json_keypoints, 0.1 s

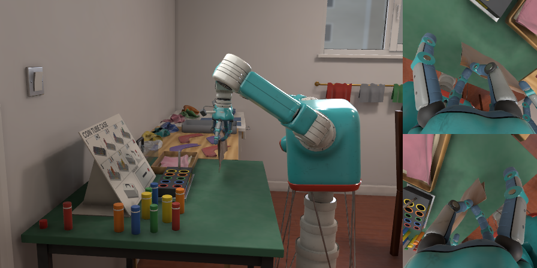R 433 -100 180, 5 1 -100, -100 8 -5, 0, tips 0 -1 122, 75 0 122, 0 12 122, -75 0 122. L 394 86 178, 4 0 -100, 100 -8 4, 0, tips 0 9 122, 75 0 122, 0 -4 122, -75 0 122. Base. Camera 84 1556 481, 25 -95 -19, -97 -26 1
{"right": {"points": [426.8, -101.5, 299.5, 443.1, -101.2, 180.2, 423.2, -99.5, 179.1], "thumb": [0.0, -1.3, 121.8], "index": [75.4, 0.0, 121.8], "middle": [0.0, 11.6, 121.6], "ring": [-75.0, 0.0, 122.2]}, "left": {"points": [389.1, 86.3, 298.1, 403.6, 85.5, 178.6, 383.7, 87.0, 177.8], "thumb": [0.0, 9.0, 122.5], "index": [75.3, 0.0, 121.7], "middle": [0.0, -3.7, 121.8], "ring": [-75.2, 0.0, 122.0]}, "base": [0.0, 0.0, 0.000]}

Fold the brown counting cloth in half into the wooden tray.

{"right": {"points": [443.6, -129.4, 300.6, 462.3, -128.5, 181.6, 442.4, -126.8, 180.2], "thumb": [0.0, 17.4, 107.1], "index": [75.8, 0.0, 121.9], "middle": [0.0, -15.3, 101.9], "ring": [-74.9, 0.0, 122.2]}, "left": {"points": [404.0, 59.5, 299.8, 421.3, 58.2, 180.6, 401.4, 59.8, 179.4], "thumb": [0.0, -12.0, 107.7], "index": [75.6, 0.0, 121.5], "middle": [0.0, 24.1, 98.0], "ring": [-75.5, 0.0, 122.0]}}
